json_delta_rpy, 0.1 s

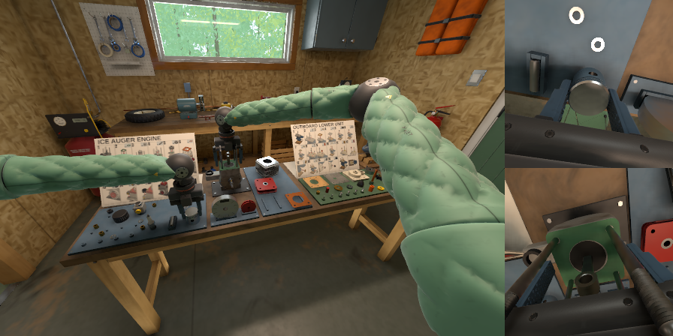R 859 -99 138, -1 0 -100, 0 -100 0, 102. L 666 77 39, 0 -1 -100, -1 -100 1, 49. Base. Camera 152 -23 517, 83 -23 -50, -26 -97 0

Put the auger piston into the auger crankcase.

{"right": {"position": {"x": 0.1, "y": 0.2, "z": 4.7}}, "left": {"position": {"x": 0.3, "y": -0.4, "z": 5.0}, "grip": 0.36}}
